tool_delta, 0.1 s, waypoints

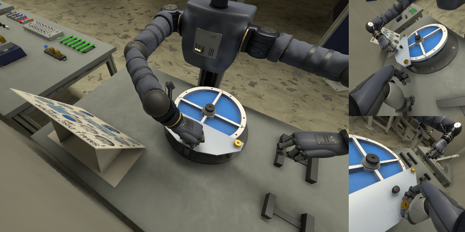R 60 510 277, -1 100 1, 99 1 -17, 18, tips 15 30 124, 23 63 124, 6 64 124, -10 40 61, -21 40 55. L 380 469 211, 0 100 0, 96 0 -27, 36, tips 15 -21 124, 24 -72 126, 6 -72 126, -10 -40 66, -21 -39 59. Base. Camera 641, 1 80 60, 100 -1 0

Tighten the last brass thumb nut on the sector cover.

R500500499499500545486t502515495i499494498m500493497r500500497l500500498 L500501500500500500501t500500500i500500500m500500500r500500500l500500500 B500500500
